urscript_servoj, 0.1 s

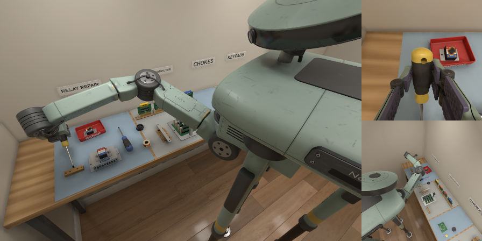R joints -9 110 -100 78 -109 93 100, 780 403 125, 63 -17 -75, -26 -96 0, 32. Torso joints 594. Base. Camera 66 419 637, 53 -56 -64, -71 -70 3
servoj([-0.1654, 1.9184, -1.7447, 1.3546, -1.8988, 1.6147, 1.7540])
rq_move(187)
set_torso([0.594])
set_base([0.000, 0.000, 0.0000])

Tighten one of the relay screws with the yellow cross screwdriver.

servoj([-0.1659, 1.9191, -1.6742, 1.3063, -1.7878, 1.6486, 1.6896])
rq_move(255)
set_base([0.000, 0.000, 0.0002])
